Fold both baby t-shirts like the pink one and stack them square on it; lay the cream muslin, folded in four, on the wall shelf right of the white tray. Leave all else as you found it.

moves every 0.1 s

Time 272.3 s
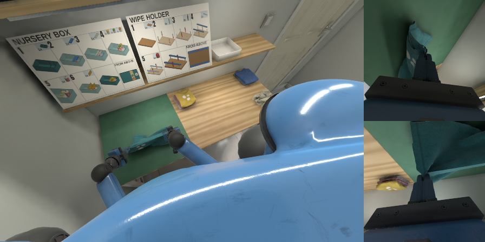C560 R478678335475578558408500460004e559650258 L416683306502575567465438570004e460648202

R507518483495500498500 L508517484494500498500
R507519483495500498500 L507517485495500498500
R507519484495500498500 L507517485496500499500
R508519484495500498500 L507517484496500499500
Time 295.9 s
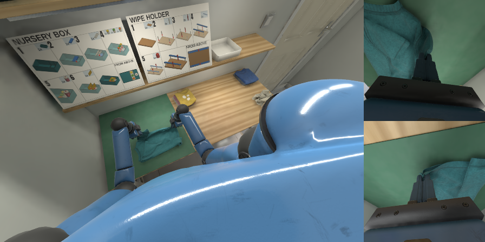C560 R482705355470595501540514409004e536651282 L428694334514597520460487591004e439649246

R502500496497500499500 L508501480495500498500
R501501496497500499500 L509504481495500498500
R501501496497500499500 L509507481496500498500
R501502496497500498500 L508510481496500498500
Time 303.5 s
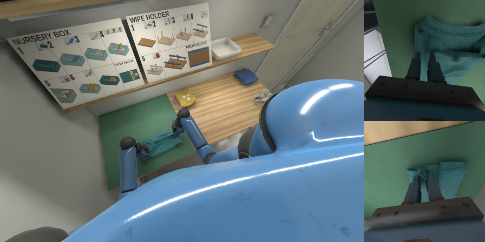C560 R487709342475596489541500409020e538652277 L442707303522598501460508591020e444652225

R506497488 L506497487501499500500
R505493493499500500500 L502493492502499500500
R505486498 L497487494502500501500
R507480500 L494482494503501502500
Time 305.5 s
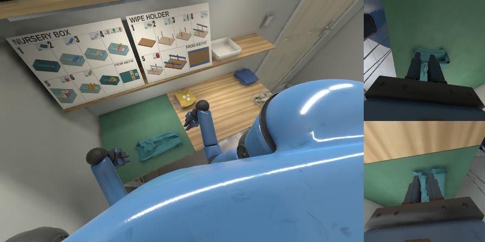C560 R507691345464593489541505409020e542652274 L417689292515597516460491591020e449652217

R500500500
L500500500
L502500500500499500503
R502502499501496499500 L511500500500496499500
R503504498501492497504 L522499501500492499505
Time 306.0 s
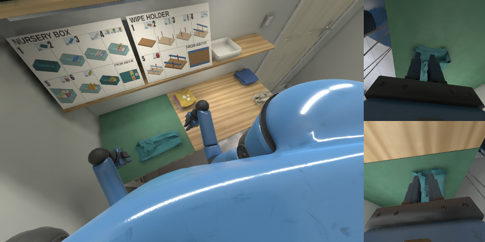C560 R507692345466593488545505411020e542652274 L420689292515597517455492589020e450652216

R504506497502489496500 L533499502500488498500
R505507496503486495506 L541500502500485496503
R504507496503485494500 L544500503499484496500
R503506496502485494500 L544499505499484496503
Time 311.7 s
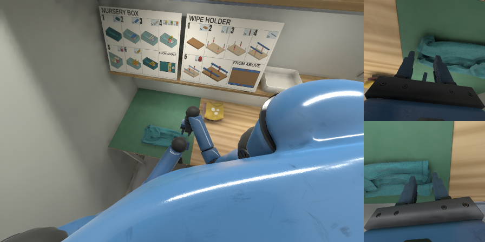C560 R506700338485598486597512479036e542652271 L500697317506595532402499522044e451652233

hold
hold
L500501500
R500501500
R500502500 L500502500
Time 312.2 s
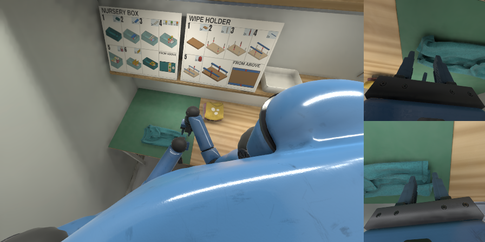C560 R506700338485598486597512479036e542652271 L499697317506595532402499522044e451652233

R500502500 L500502500
R500502499 L500502500
L500502499
R500501500
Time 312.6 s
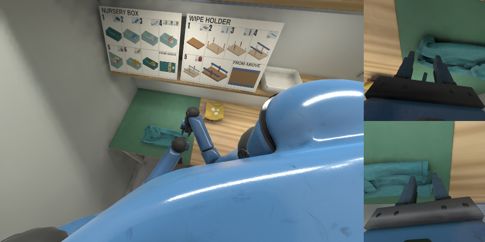C560 R506701337485598486597512479036e542652271 L500698317507595532402499522044e451652233

R500501500
R500501500 L500500500
R500502500 L500501500
hold
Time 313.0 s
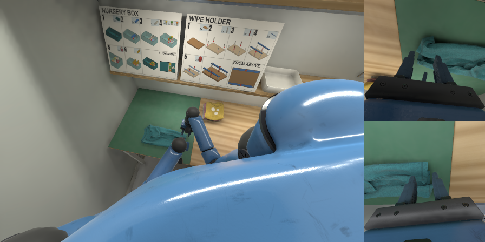C560 R506702337485598486597512479036e542652271 L500699317506595532402499522044e451652233

L500501500
R500500500
hold
L500500500
R500500500
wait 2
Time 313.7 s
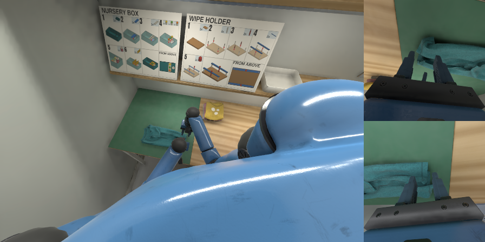C560 R506702338485598486597512479036e542652271 L500699317506595532402499522044e450652233

R500500500499500500495 L500500500500500500496
R500501500
R500502500 L500501500
hold
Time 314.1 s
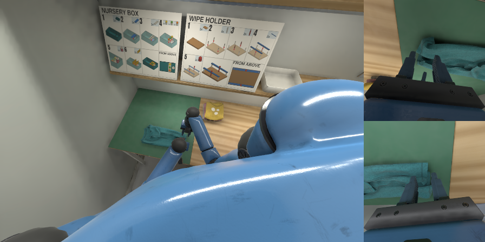C560 R506703338485598486597512479032e542652271 L500699317506595532402499522040e450652233

hold
hold
R500501500501500500496 L499500500500500500494
R498501500 L498500500
R497500500500500500495 L497500501500500500494
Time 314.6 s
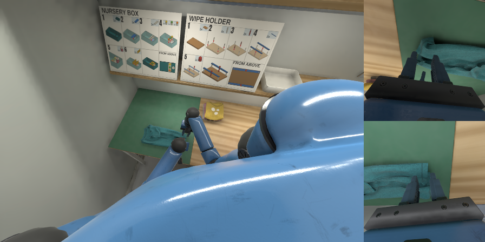C560 R505703338485598486597512479027e542652271 L499699317506595532402499522034e450652233

R498500500 L497500501
R498501500500500500495 L496500501500500500494
R497501501 L496500501
R497501501500500500496 L497500500500500500494
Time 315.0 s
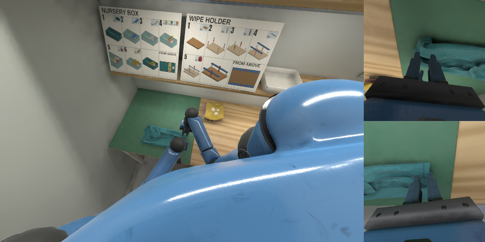C560 R504703338485598486597512479017e542652271 L497699317506595532402499522022e450652232

R498501500 L497500500
R498501500500500500496 L497500500500500500494
R497501501 L497499501
R497501501 L497499501500500500497
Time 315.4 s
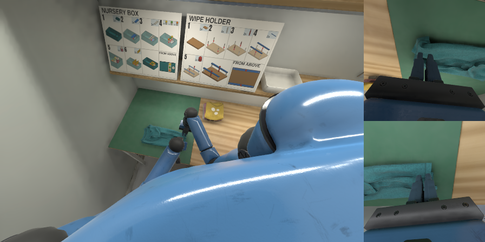C560 R503704338485598486597512479008e541652272 L496699318507595532402499522010e449652232

R498501501 L496500501
R498500500500500500492 L496501500500500500495
R497500500 L497501500
L498501501
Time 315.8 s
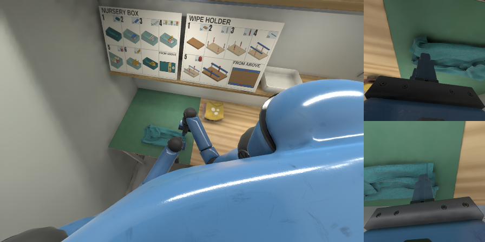C560 R502704338485598486597512479000e541652272 L495700318507595532402500522000e449652231

R499500500 L499502501
R500501500 L500502500
L500502499
R500501500
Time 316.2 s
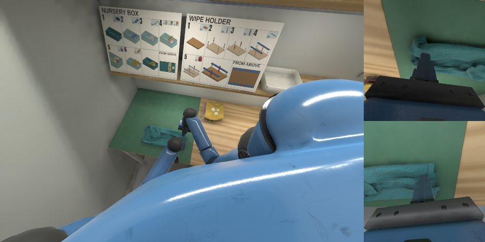C560 R502705338485598486597512479000e541652273 L494701318507595532402500522000e449652231

hold
L500500500
hold
hold
R501499500499500499510 L501500501500502501513
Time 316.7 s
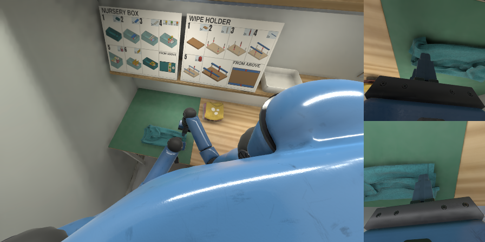C560 R502705338485598486597512479000e541652273 L494701318507595532402499522000e449652231

R502498499497500498528 L503500501499505501535
R503497499496499498500 L505500501498508501500
R504498499495499498536 L506501502498510501540
R504499499495500498500 L507502501499510502540
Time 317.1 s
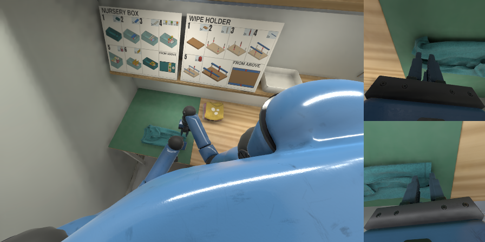C560 R503704338488597479598507479032e540652275 L497701319509595528406498534024e450652234

R504500499497500498500 L507502501499509502530
R504502499 L506504500500508502500
R503503499 L505507499500506503500
R502504499 L503509499500504502500
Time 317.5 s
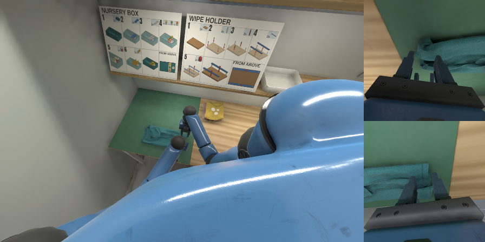C560 R505705338490597478598506479036e540652276 L499704319508596527411495545046e452651235

R501505499 L501508500
R500506500 L500508500
R500507500 L500508501
R500508500 L500509500
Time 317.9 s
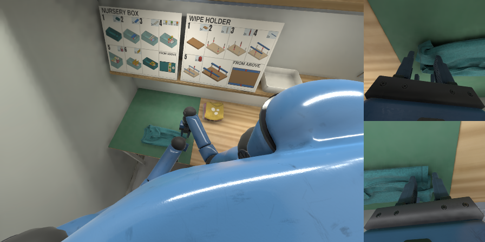C560 R505708337490597478598506479036e540652276 L499708319508596527411495545046e452651235

R500508500 L500510500
R500507500 L500508500
R500505500 L500505500
L500502500
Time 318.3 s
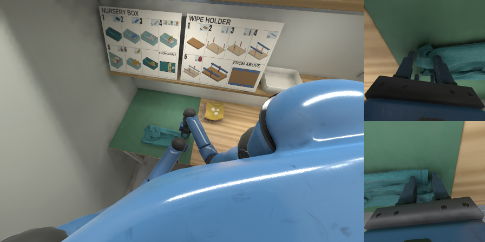C560 R505711338490597478598506479036e540652276 L499711319508596527411495545046e452651235

hold
hold
hold
hold
L499500499
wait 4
